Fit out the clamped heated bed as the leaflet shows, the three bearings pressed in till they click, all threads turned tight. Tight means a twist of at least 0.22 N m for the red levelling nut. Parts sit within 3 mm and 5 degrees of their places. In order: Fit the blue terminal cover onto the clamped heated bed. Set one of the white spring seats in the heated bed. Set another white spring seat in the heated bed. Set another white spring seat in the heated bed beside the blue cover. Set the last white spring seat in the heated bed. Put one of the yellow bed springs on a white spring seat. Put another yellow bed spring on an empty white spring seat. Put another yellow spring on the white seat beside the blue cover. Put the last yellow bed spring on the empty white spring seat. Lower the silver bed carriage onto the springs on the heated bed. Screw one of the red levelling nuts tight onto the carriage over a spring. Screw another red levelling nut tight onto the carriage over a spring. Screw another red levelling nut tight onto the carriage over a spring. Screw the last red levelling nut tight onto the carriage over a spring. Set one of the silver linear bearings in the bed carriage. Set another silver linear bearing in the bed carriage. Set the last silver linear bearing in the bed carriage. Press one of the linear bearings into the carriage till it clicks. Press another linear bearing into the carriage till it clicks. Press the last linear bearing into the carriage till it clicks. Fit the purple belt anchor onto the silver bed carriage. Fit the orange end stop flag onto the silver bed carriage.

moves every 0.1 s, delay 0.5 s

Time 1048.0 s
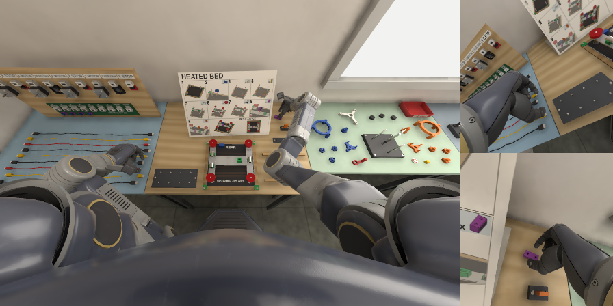C563 R571660392476597507527500596017t515524625i515569626m506543575r490541566l479539559e543611294 L417633309501600500498500400021t515478624i516428626m506457574r490460566l479461559e454629240 E500563

R501514498
R501515499
R501512499
R501507499
hold
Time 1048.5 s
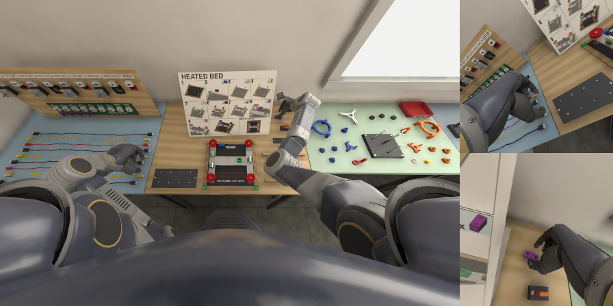C563 R571661392477597507527500596017t515524625i515569626m506543575r490541566l479539559e543612294 L417633309501600500498500400021t515478624i516428626m506457574r490460566l479461559e454629240 E500563

hold
Rt500506500i500495500
Rt500507500i500494500
Ri501494500
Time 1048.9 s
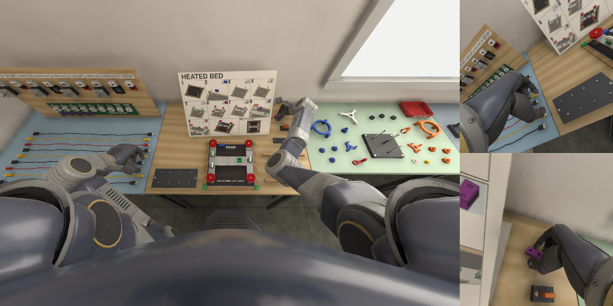C563 R571667392476597506527500596017t515524625i515569626m506543575r490541566l479539559e544612293 L417633309501600500498500400021t515478624i516428626m506457574r490460566l479461559e454629240 E500563

Rt500506500i501494500
Rt500506500i501494500
Rt499506500i500494500
Rt499503499i500497499m500500499
R500500499t500507497i501493497m500500498r500500498l500500499
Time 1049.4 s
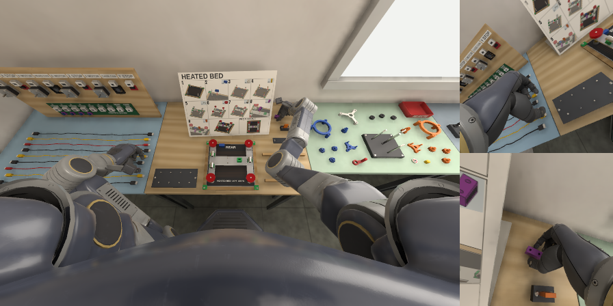C563 R571667392476597507527500596012t515528625i515565626m506543575r490541566l479539559e544612294 L417633309501600500498500400021t515478624i516428626m506457574r490460566l479461559e454629240 E500563

Rt501510496i502491496m500500497r500500497l500500497
Rt501509497i501493497m500500497
Rt501508498i501494498m500500497r500500497l501500497
Rt500505499i500495499m500500497r500500497
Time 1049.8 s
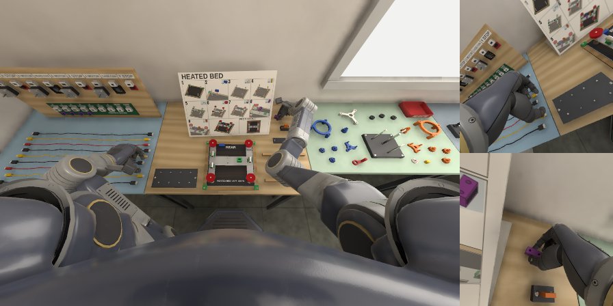C563 R571667392476597507527500596005t516532625i516560626m506543575r490541566l479539559e544612294 L417633309501600500498500400021t515478624i516428626m506457574r490460566l479461559e454629240 E500563

Rm500500497l500501498
R500498499r499501498
R500494499
R500489499501499500500e496497502
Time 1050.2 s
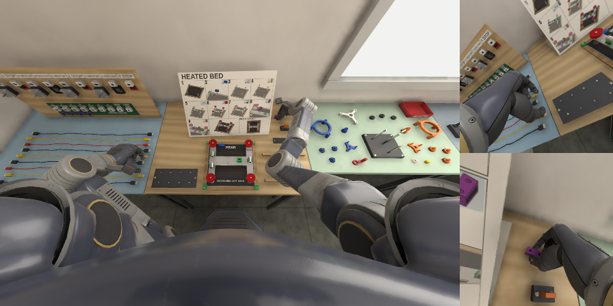C563 R571667392476597507527500596004t515533624i516559625m507544572r490541564l479539557e544612293 L417633309501600500498500400021t515478624i516428626m506457574r490460566l479461559e454629240 E500563

R499481496501494500500
R498475493500488500500
R497475486500484500500
R495479478500482500500
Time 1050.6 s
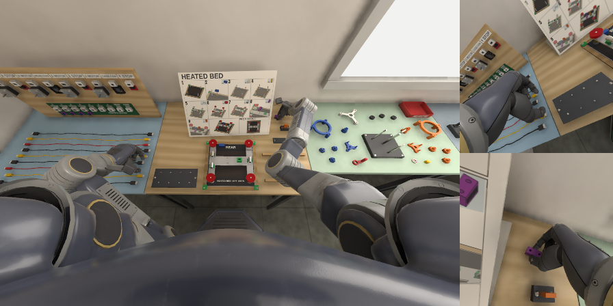C563 R571667392476597507527500596004t515533625i516560626m507544569r490541561l479540555e544612293 L417633309501600500498500400021t515478624i516428626m506457574r490460566l479461559e454629240 E500563

R493486470499482500500t501507498i501493498m500500499
R491491464499481500500t501508498
R490494460500481501500t501509498i501492498m500500498r500501498l500501499
R489496459500481501500t501510497i501491497m500500497l500501498
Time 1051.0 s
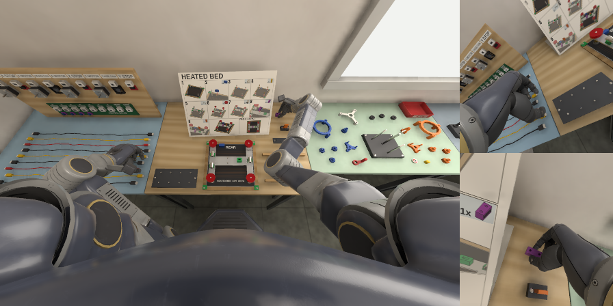C563 R570660391476597505518499598004t515532625i516560626m507544568r490541560l479540554e544612294 L417633309501600500498500400021t515478624i516428626m506457574r490460566l479461559e454629239 E500563

R486497460499481500500i502490497r500501497
R483497461499482500500m500501497l500501498
R480498464499482501500r500501498e497508484
R478498467499481501500e496507486
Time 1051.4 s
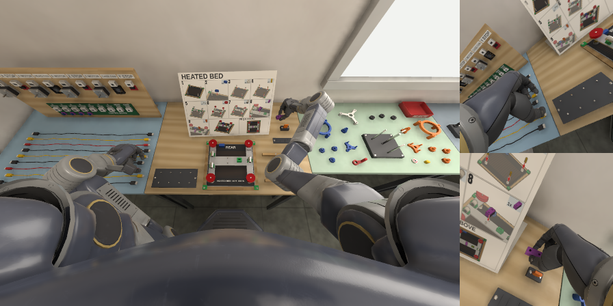C563 R567653379476597498491500600004t515533625i516559626m507544568r490541560l479540554e544615290 L417633309501600500498500400021t515478624i516428626m506457574r490460566l479461559e454629239 E500563

R475497470499481500500e497506486
R471497472499481500500e497506486
R468498475500482501500
R466498477500482501500
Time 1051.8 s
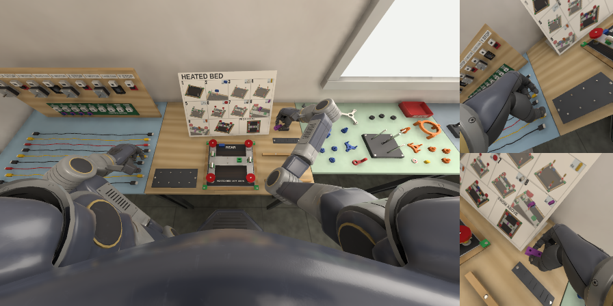C563 R561651361478597492463500593004t515533624i516559626m507544565r490542557l478541552e544621281 L417633309501600500498500400021t515478624i516428626m506457574r490460566l479461559e454629240 E500563

R464498479499482500500t501508498i500492497
R462498480499482500500t501505499i500494498m500500501r500500501l501499501
R461497480500482500500i500495499m500499502r500499502l501499502
R461497481500482501500m500499503r500499503
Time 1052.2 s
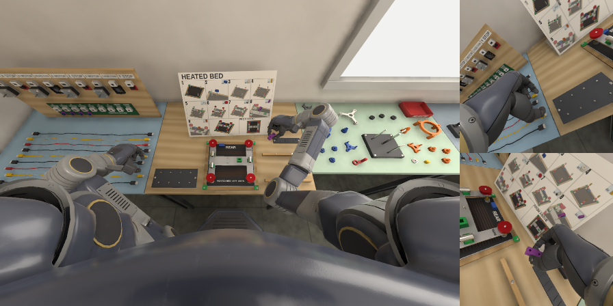C563 R550650348481597485439500579004t515533624i516559626m507545563r490543556l478542551e543624274 L417633309501600500498500400021t515478624i516428626m506457574r490460566l479461559e454629240 E500563

R461498481499481501500m500499503l501499502
R461498481500481500500
R462497481500482500500
R463497481500483500500
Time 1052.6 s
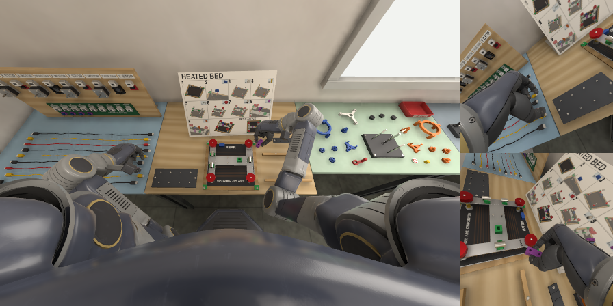C563 R534649339486597480419500559005t515533625i516559625m507545563r490543557l478542551e541625269 L417633309501600500498500400021t515478624i516428626m506457574r490460566l479461559e454629240 E500563

R467499484500483501500e490497502
R474501486500485501500
R482504490500491500500
R489507494
